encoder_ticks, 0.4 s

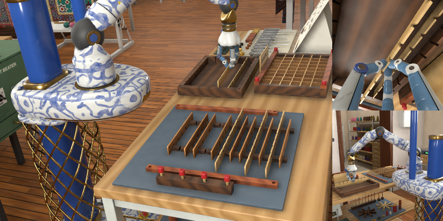R joints -55 53 -11 78 13 51 39, 427 416 65, -3 1 -100, 100 0 -3, 0, tips 0 -10 146, 6 4 145, -5 4 145. Torso joints 579. Base. Camera 871 -1140 671, -39 81 -44, 92 38 -12
1426,2647,1921,2937,2200,2633,2493,0,0,-10,146,6,4,145,-5,4,145,579,0,0,2048

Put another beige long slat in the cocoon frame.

1426,2650,1922,2936,2200,2631,2494,5,0,5,138,-10,-6,133,11,-7,133,579,0,0,2048
